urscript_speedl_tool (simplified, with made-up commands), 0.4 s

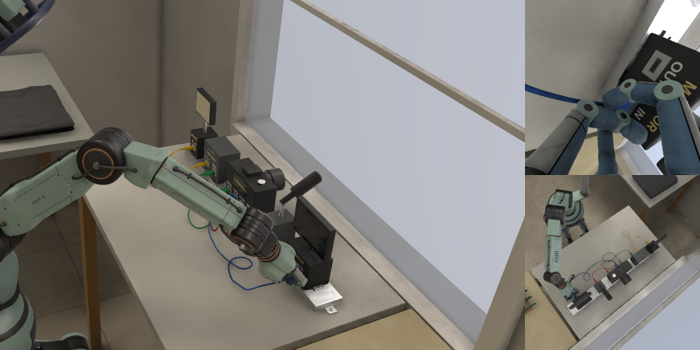R 173 1031 1192, 46 82 34, 75 -56 34, 16, tips 0 28 101, 8 -6 122, -9 -6 122. Base. Camera 1071, 5 53 85, 100 -10 0

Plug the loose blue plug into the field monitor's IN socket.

speedl(in_tool([0.000, -0.027, -0.019, -0.01, 0.00, 0.00]), a=5)
rq_move(255)
set_thumb([0.000, 0.003, 0.004])
set_index([0.000, 0.000, 0.000])
set_middle([0.000, 0.000, 0.000])
set_base([0.001, 0.000, 0.002])
